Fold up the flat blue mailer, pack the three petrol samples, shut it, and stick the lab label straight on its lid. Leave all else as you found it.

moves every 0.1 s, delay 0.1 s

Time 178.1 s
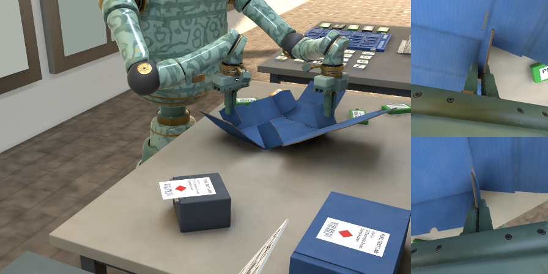C523 R517629598497600503422500438002e457590563 L595630599503600495578501562003e578591670

hold
hold
hold
R500500500499500499500 L495498504501500500500
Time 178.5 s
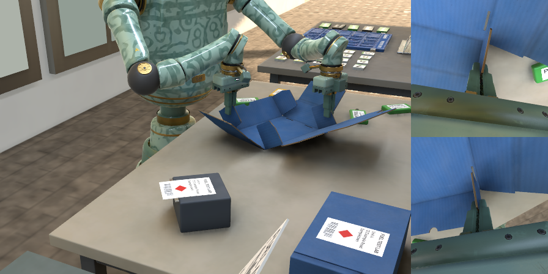C523 R517629598497600503422499438002e457590563 L595630598503600495578500562002e577592670

R501500499 L492497508
R502500498500501499500 L490497510498501500500
R503500497501502500500 L488498512495502499500
R504501496503501502500 L487499511491501494500
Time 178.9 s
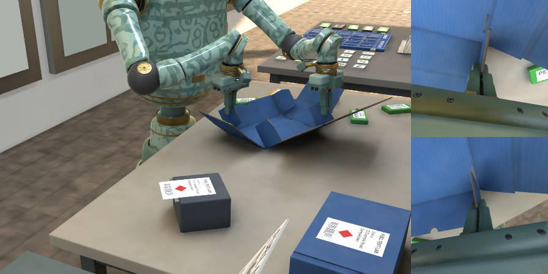C523 R517629598496600504422499437002e457590563 L593629601507599492578499563003e578593674

R505501495505501504500 L487500511487501490500
R505501494506501504500 L488501510486502490500
R506502494507501504500 L490502509487502491500
R506502494506501505500e505501503 L491504507490502493500e491512526
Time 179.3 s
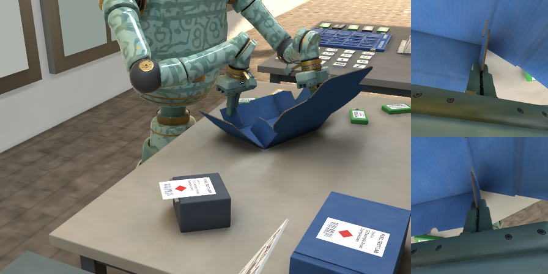C523 R518629597487598515422499437002e458588563 L589628606524593472578499563002e576600688

R505502495505501504500 L492504506493502496500e492509519
R505502495504501503500 L493505505
R504502496504502502500 L494505504
R503502497 L495505503
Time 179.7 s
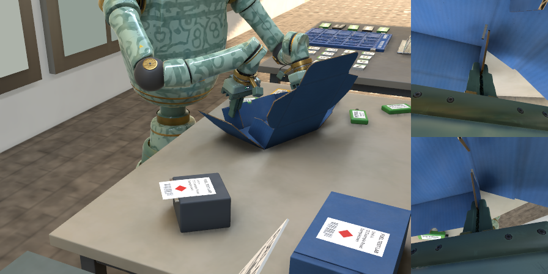C523 R519629595479595525422499437002e461587563 L587629608530587462578500563003e573604697

R503501499499501499500
R502501499
hold
R503502498499501498505 L497504501502501502505
